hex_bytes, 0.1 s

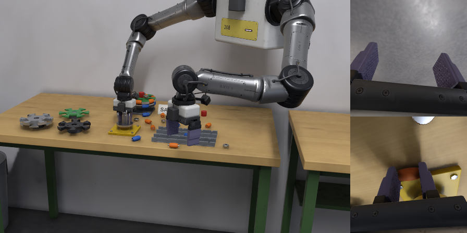R -222 619 1842, 0 100 0, 96 0 -27, 33. L 33 435 1162, 0 100 0, 57 0 -82, 94. Base. Camera 645, 1 31 95, 100 -2 0

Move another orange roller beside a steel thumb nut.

8187EA797800800800C4E800800800800800800000800800800
